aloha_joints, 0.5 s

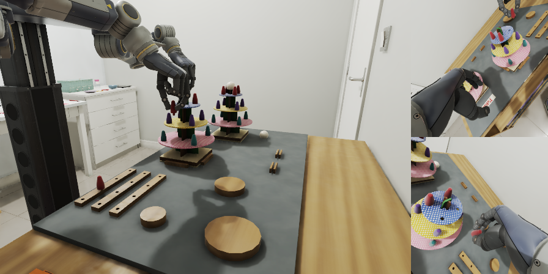R joints 27 105 -94 105 70 -64 67, 478 -10 207, -1 0 -100, 94 35 -1, 10, tips 15 32 125, 25 57 126, 7 58 125, -10 41 64, -22 39 58. L joints 107 81 -72 130 93 -73 3, 334 309 220, 0 0 -100, -94 33 0, 52, tips 15 -13 125, 23 -80 126, 6 -81 126, -10 -40 66, -21 -39 60. Torso joints 561. Base. Camera 822 -595 326, -38 88 -30, 92 39 0
[1.863, 1.418, -1.255, 2.269, 1.619, -1.266, 0.057, 0.54, 0.015, -0.013, 0.125, 0.023, -0.080, 0.126, 0.006, -0.081, 0.126, -0.010, -0.040, 0.066, -0.021, -0.039, 0.060, 0.465, 1.832, -1.643, 1.840, 1.217, -1.124, 1.169, 0.11, 0.015, 0.032, 0.125, 0.025, 0.057, 0.126, 0.007, 0.058, 0.125, -0.010, 0.041, 0.064, -0.022, 0.039, 0.058, 0.561, 0.000, 0.000, 0.000]

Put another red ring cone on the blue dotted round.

[1.862, 1.418, -1.256, 2.271, 1.618, -1.266, 0.059, 0.54, 0.015, -0.014, 0.125, 0.023, -0.081, 0.126, 0.006, -0.081, 0.126, -0.010, -0.040, 0.067, -0.021, -0.039, 0.060, 0.234, 1.855, -1.600, 1.646, 1.304, -1.155, 1.046, 0.00, 0.016, 0.036, 0.124, 0.024, 0.054, 0.125, 0.007, 0.057, 0.125, -0.010, 0.041, 0.064, -0.021, 0.039, 0.058, 0.562, 0.000, 0.000, 0.000]
